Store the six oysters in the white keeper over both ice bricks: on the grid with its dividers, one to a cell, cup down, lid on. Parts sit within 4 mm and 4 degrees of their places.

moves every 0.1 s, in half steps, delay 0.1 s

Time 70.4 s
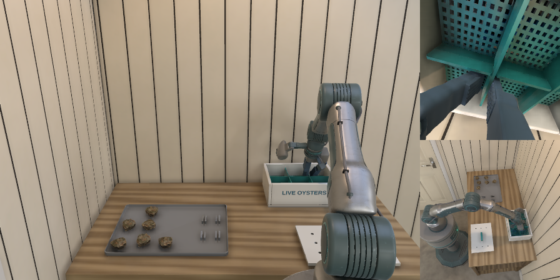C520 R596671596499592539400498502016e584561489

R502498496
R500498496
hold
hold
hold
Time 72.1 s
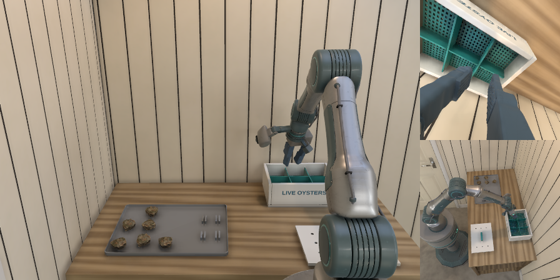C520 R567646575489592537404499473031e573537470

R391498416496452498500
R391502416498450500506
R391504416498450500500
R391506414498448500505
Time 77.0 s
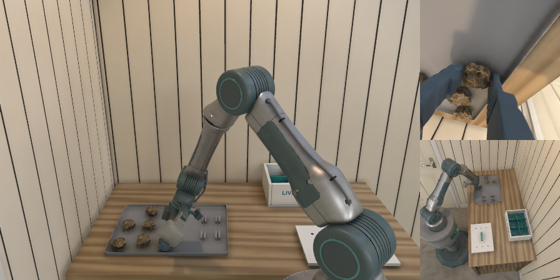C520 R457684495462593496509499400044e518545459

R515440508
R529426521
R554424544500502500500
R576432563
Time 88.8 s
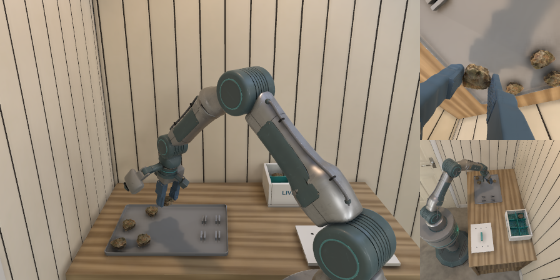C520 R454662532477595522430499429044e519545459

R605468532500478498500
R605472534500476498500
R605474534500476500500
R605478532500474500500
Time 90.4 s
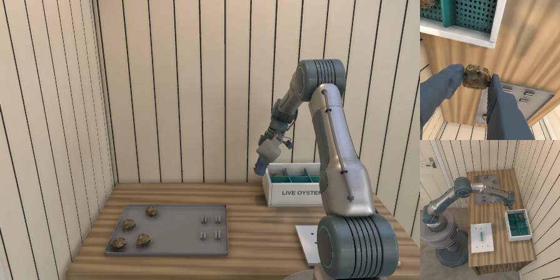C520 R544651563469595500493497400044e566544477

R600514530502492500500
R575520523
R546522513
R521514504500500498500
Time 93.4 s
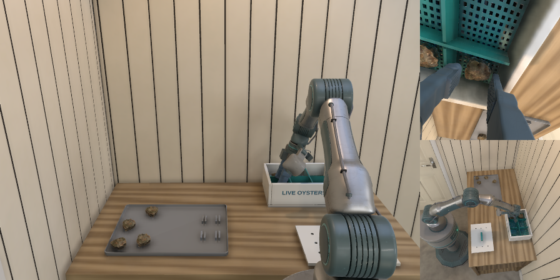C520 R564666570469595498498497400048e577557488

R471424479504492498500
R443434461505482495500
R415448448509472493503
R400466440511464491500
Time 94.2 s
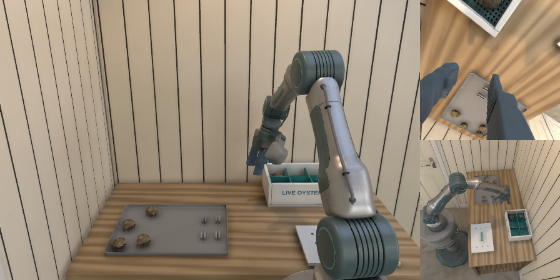C520 R535647553479598501535508407052e561536469

R396500436516442486503
R396504436518442486500
R396508438518440486500
R396510436519440488500
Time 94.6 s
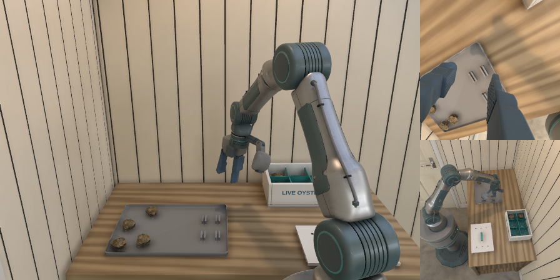C520 R512647540488599507571513431055e548531460

R396510438519440488500
R394512438519442488500
R394516438517446488503
R394520438517450488500
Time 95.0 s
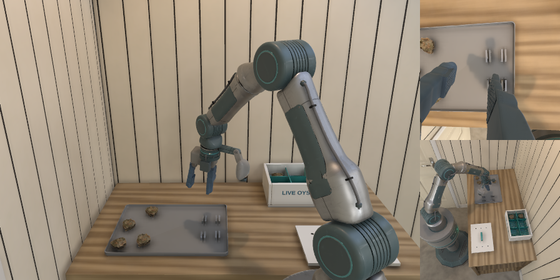C520 R489650526493598517595511471055e537530451

R396522438515452490500
R396524438513458492500
R396526440513464492500
R402532441511472495500
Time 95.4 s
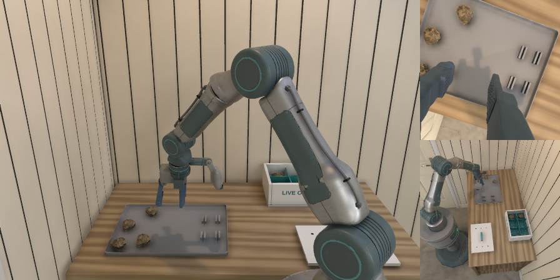C520 R466656513494596526600504507058e525532446

R413536446508480497500
R439536463502490500500
R465530478
R487516492
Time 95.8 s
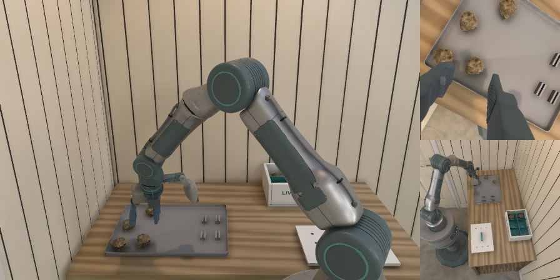C520 R448664502494595530597499523058e512539442

R497502494500500502500
hold
hold
R501514506500498500500
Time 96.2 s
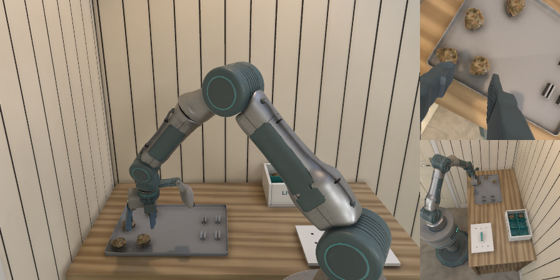C520 R446666501493595530597500523058e511540443

R502532514500496500500
R500546518500494500500
R498550518500494502500
R498546514
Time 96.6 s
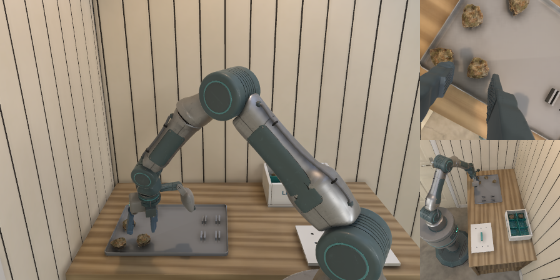C520 R446672504492595530597500526058e508544446

R497538510
R497528506
R497522506
R498512504
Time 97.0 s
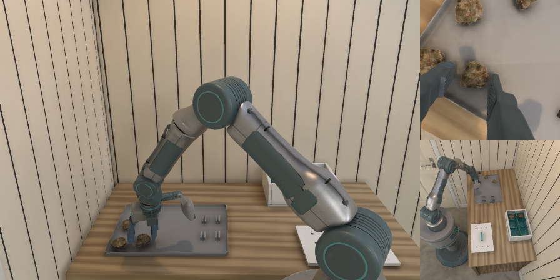C520 R445681507491595529596501527058e505550450

R500504500
hold
hold
R502498498500500500479
hold
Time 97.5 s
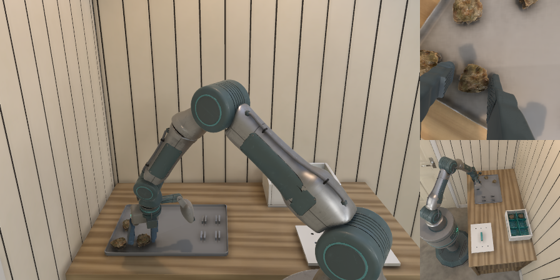C520 R445684508491595530596501527058e504552451

hold
hold
hold
hold
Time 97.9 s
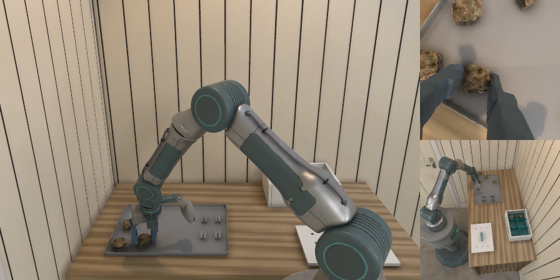C520 R445684508491595529596501527045e504552451

R500480496
R504462498500500500490
R519440504500502500500
R538428512500508500500
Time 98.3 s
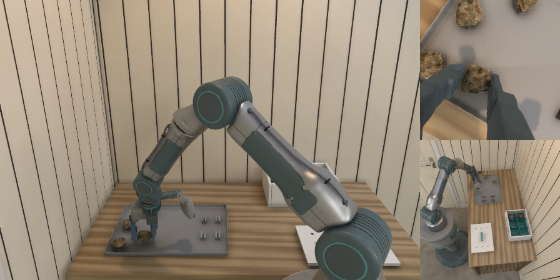C520 R445679508491595529596501527045e505550450

R569428524500516500500
R599436534500524500500
R614448541500530498500
R618456542500534498500
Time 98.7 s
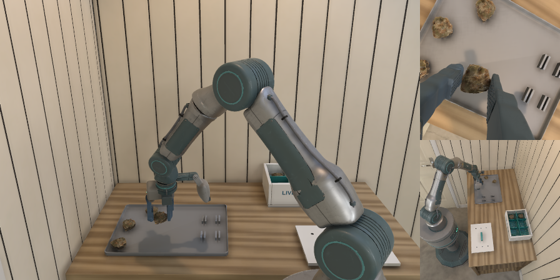C520 R462665514494595530599501514044e517539448

R620464542502540498500
R624468543502544498500
R626474543500546498500
R624476543500548498500
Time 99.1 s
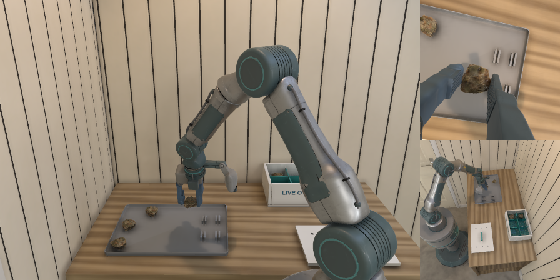C520 R487658524504595531599501484044e529532450

R624478543500552496500
R624478543500554496500
R626482543500554498500
R626484541502554498500
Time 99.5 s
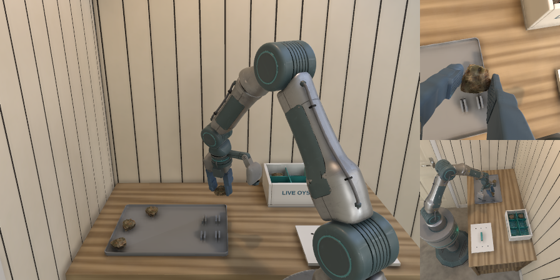C520 R514654534516595525586499448044e539530453

R626486541502554498500
R624488543500554498500
R626490543500552498500
R624490543500550498500
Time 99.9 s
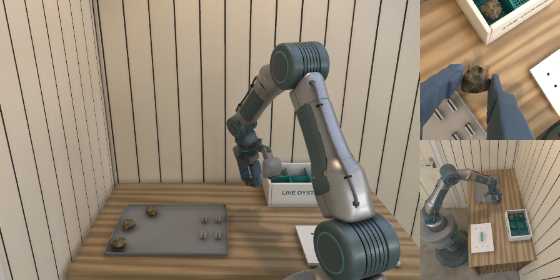C520 R540651544525595517559499419044e548531460

R624492541500548498500
R624494541500546498500
R624496541502542498500
R624496541502538498500
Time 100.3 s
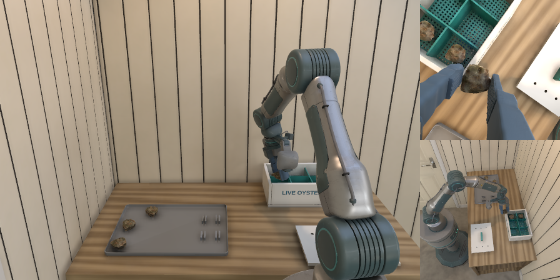C520 R567650554529595506527497404044e559536469

R624500541502534498500
R622504542500530498500
R616510542500522500500
R608514539502514500500
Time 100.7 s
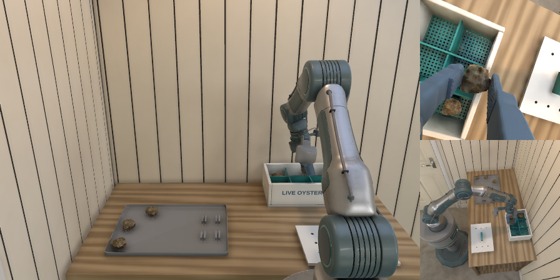C520 R593651563530595498503497400044e570544478

R580518527502508498500
R546520515502502498500
R519512506
hold
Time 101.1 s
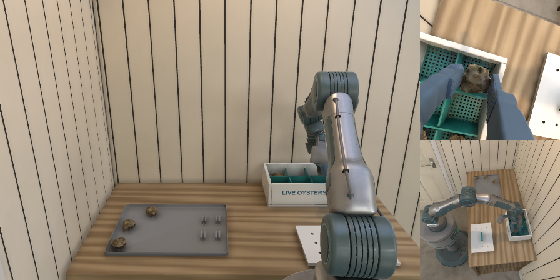C520 R607656569530595497498497400044e578553484

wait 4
R500498496
hold
R500498498
hold
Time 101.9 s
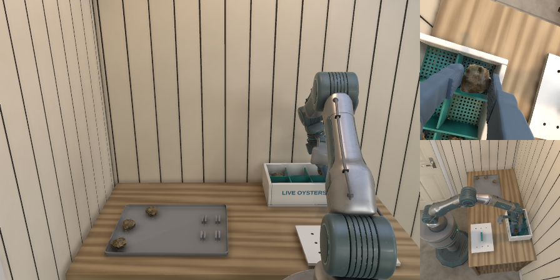C520 R608656569531595497498497400044e579553484

hold
hold
R502512496
R502530498
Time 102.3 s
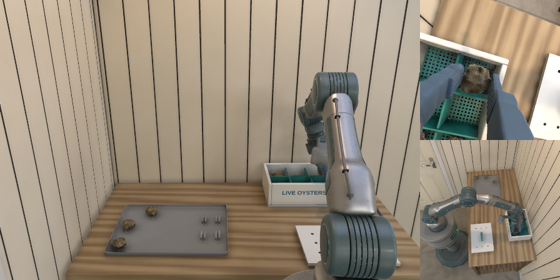C520 R607656569531595497498498400044e579553485

R502540498
R500538498
R500536498
R500534498
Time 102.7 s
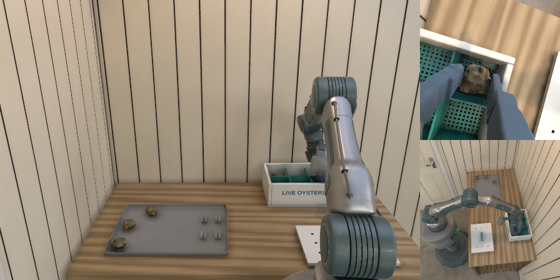C520 R608665569531595497498497400044e579556487

R502530496
R502524496
R502512498
R500504498500500500510
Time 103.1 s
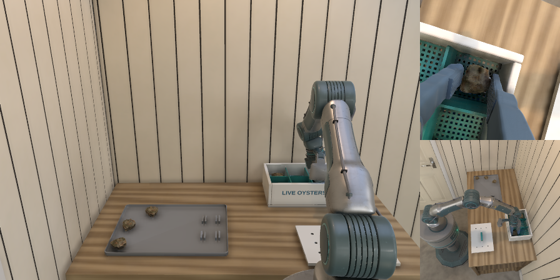C520 R608672569531595497498497400044e579560489

R500500498500500500504
hold
hold
hold
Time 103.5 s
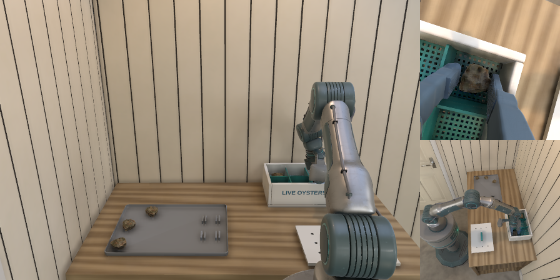C520 R607672569531595497498497400049e579560490

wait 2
R502478496
R502458496
R502438496
R498430496
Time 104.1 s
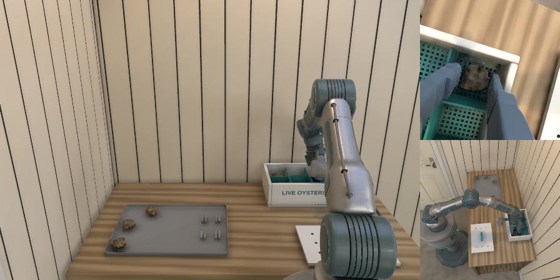C520 R608667569531595497498497400049e579558488

R479426492500498500500
R452428486500492500500
R417440478502482500500
R390456471502474500500
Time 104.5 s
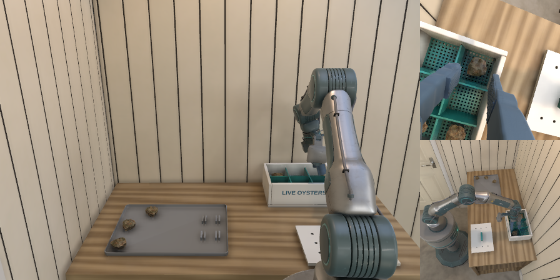C520 R601652567531595499502498400049e576550483

R375470467500468502500
R371480467500462502503
R371488467500458502500
R369494465502454502504
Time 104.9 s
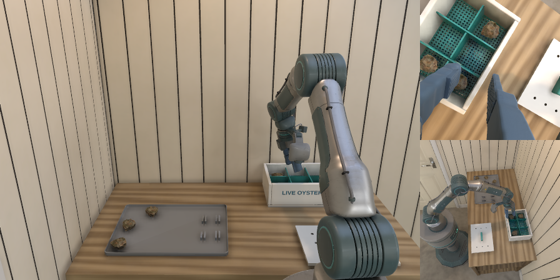C520 R574646561530595508528499404050e564539473

R369496465502450502500
R371498467502448502500
R371500467502446502500
R369504467502444502500
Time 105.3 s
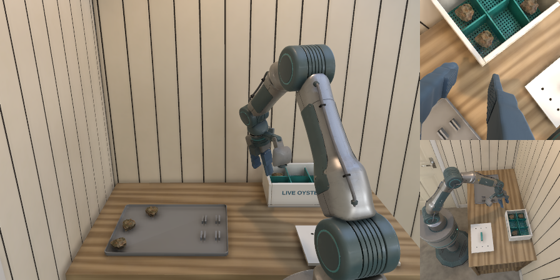C520 R545646554525595520561501421053e554533464

R367504468502442500503
R369506467502442500500
R369508467504442502500
R369510465504444502500
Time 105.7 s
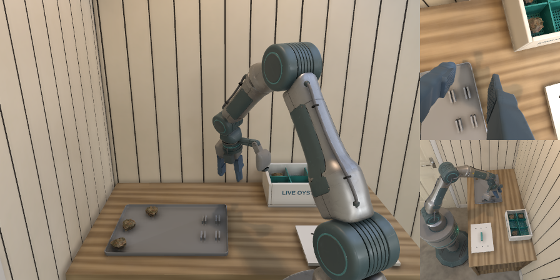C520 R517648547515594530589501454056e544531458

R367510466506444501500
R367514468506446499500
R369516467504448500500
R369516465504450502500
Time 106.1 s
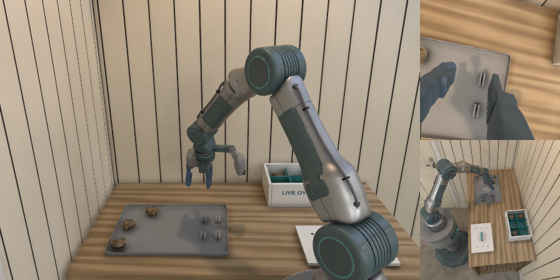C520 R488651540502593537600501493056e534533454

R369516465506454501500
R369520465506458501500
R369522467504464502500
R373524467504468502500
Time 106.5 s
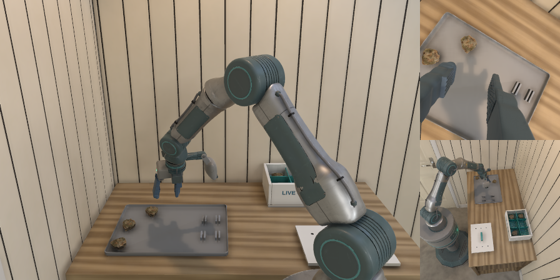C520 R460656532489592539596500526056e523538453

R377530467504476502500
R387534469502484502500
R419534478500492502500
R452528488
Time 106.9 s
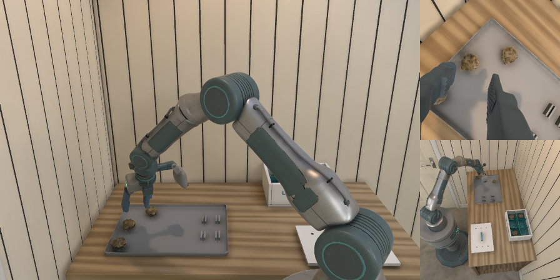C520 R435663525484591538591499541056e509548452

R481514494
hold
hold
hold
